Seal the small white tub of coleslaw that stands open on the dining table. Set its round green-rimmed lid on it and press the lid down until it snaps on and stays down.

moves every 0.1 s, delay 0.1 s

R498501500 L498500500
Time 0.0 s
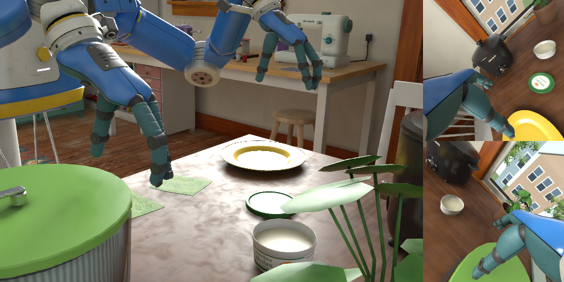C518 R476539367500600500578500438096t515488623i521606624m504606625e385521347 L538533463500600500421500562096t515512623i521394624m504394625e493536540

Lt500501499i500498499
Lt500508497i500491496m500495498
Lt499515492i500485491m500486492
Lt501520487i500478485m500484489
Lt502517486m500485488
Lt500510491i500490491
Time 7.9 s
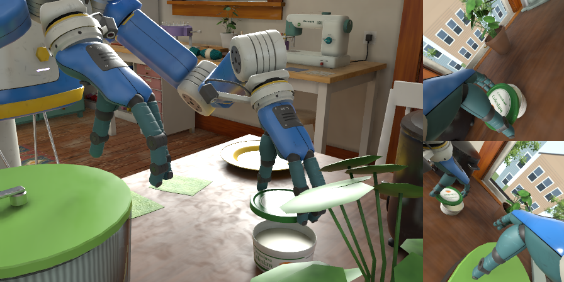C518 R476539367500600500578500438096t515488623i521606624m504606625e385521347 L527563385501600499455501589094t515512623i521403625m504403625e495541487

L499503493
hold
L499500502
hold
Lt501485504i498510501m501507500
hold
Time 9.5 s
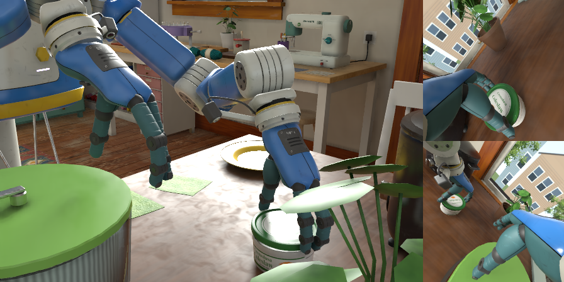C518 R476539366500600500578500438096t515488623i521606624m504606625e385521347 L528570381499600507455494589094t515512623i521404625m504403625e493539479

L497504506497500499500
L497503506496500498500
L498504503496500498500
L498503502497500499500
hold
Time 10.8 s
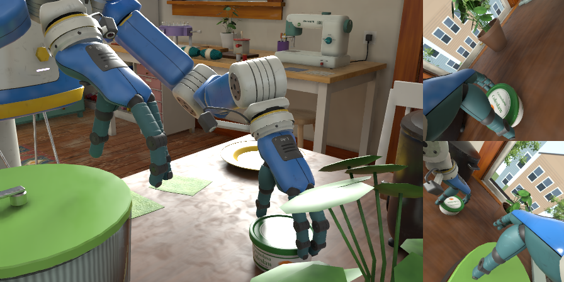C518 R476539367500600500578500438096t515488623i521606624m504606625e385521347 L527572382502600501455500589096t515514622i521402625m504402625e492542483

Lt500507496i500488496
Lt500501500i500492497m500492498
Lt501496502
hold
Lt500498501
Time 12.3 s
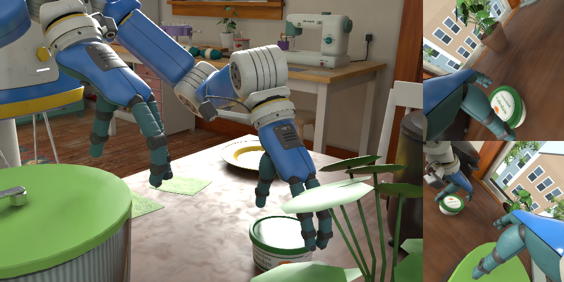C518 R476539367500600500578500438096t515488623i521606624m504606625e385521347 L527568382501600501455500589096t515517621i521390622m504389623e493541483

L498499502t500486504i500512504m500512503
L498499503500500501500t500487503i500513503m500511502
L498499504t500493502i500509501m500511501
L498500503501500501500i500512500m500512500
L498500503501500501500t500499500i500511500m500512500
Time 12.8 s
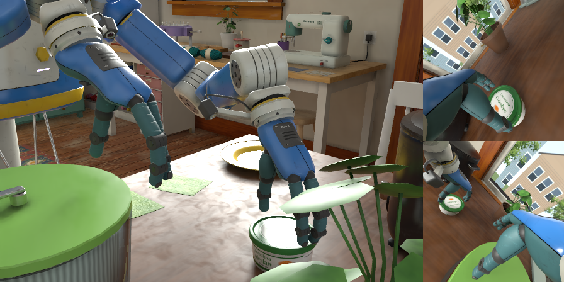C518 R476539367500600500578500438096t515488623i521606624m504606625e385521347 L527568383501600501455499589086t515505625i521404625m504403625e493541483

Li500504500m500505500
L499502502t500489500i500503500m500504500
L499504501t500489500
L499506501t500498500i500503500
L498507501t501487500i500512499m500507499
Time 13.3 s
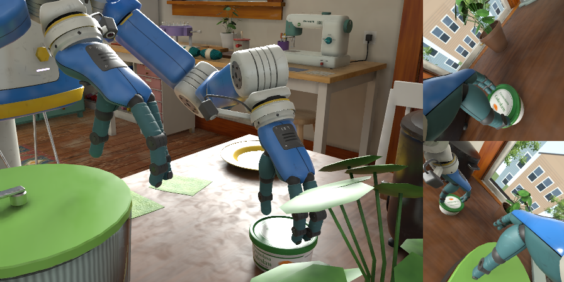C518 R476539367500600500578500438096t515488623i521606624m504606625e385521347 L526569383500600502455498589066t515495625i521414626m504413625e493541483

L498509501t500497500i500502500m500501500
L498512502t501484499i500509500m500505500
L499516503t500491499i500504500m500501500
L499519502t500493499i500502500m500501500
L500522502t500497500i500501500m500499500
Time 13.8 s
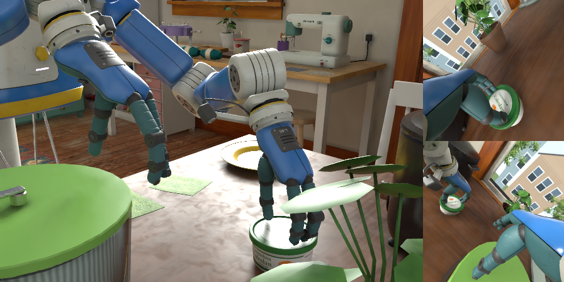C518 R475538367500600500578500438096t515488623i521606624m504606625e385521347 L526569383501600500455500589054t515487624i521418625m504418625e493542483

L500522503t501500500i501500500m500498500
Lt501501500i500499500
hold
Lt500502501i500498501m500498501
Lt500503501
L499512503t500505501i501496501m500496501
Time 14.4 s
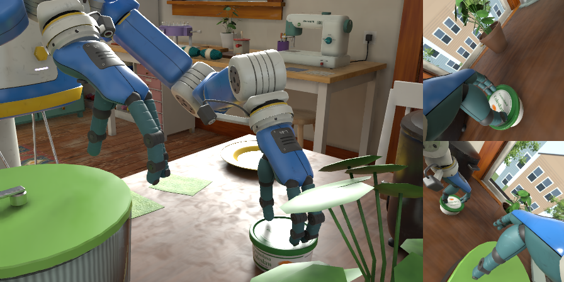C518 R475539367500600500578500438096t515488623i521606624m504606625e385521347 L526569383501600500455500589055t515487624i520418625m504417625e492542483

L500496503t500513501i501488501m500488501
L499477505t501520500i501483500m500481500
L496458508t501520498i500483499m500480500
L490451516i500488498m500487499
L485455525i500493498
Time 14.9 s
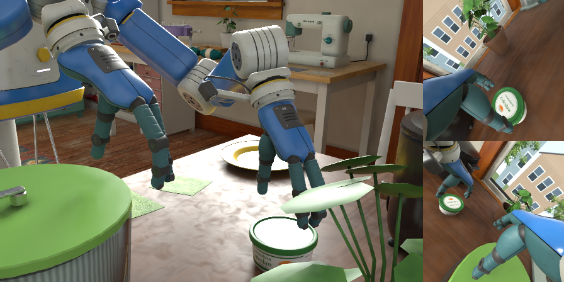C518 R476539366500600500578500438096t515488623i521606624m504606625e385521347 L526559385500600502455498589096t515509624i521398625m504396626e495539483

R498500502 L485465529
L487476527
L490486520
L494494511
hold
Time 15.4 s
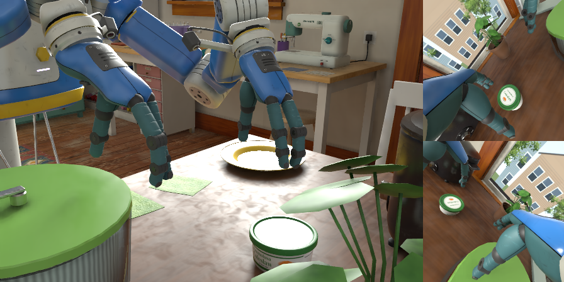C518 R476539367500600500578500438096t515488623i521606624m504606625e385521347 L520545397500600502455499589096t516512623i521394624m504393625e498537490

hold
hold
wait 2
L498500500
hold
hold
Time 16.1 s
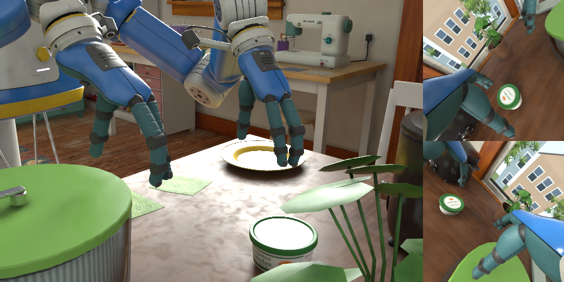C518 R476539367500600500578500438096t515488623i521606624m504606625e385521347 L519544397500600502455498589096t516512623i521394624m504393625e498537490

hold
hold
hold
hold
hold
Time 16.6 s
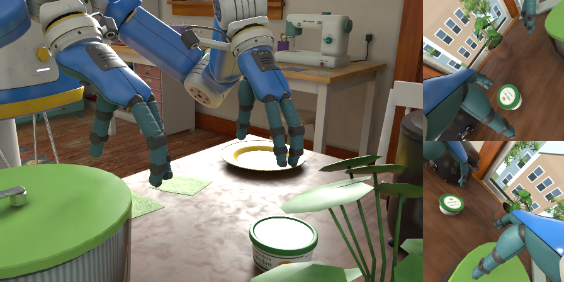C518 R476539367500600500578500438096t515488623i521606624m504606625e385521347 L519544397500600502455498589096t516512623i521394624m504393625e498537490

hold
hold
hold
hold
hold
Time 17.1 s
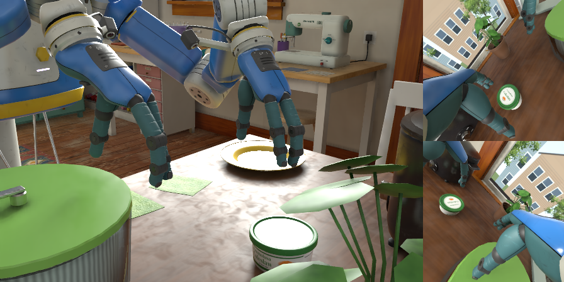C518 R476539367500600500578500438096t515488623i521606624m504606625e385521347 L519544397500600502455498589096t516512623i521394624m504393625e498537490

done
